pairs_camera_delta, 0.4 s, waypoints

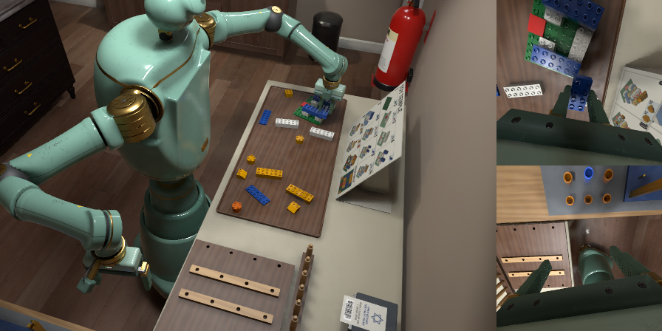R -294 272 934, -2 70 72, -99 -9 6, 110. L 314 -227 1621, -2 69 72, 90 33 -29, 31. Base. Camera 1091, 2 -70 -72

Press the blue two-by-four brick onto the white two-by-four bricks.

R: position x=+1 y=+0 z=+0 | L: position x=+16 y=-47 z=+55 rotation rx=+0.2 ry=+5.6 rz=+6.3 grip=-31 | base forward=+0 left=+0 turn_left=+0.0
